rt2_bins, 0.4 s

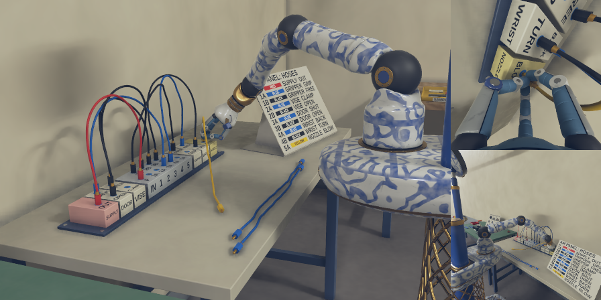R 668 -403 77, 68 -3 -73, 72 -14 68, 0, tips 0 -1 139, 12 2 145, -10 4 145. Base. Camera 110 1279 530, 27 -92 -27, -96 -27 -3

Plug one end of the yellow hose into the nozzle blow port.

0 128 128 122 130 142 129 216 128 128 128 128 128 128 128 128 128 128 128 128
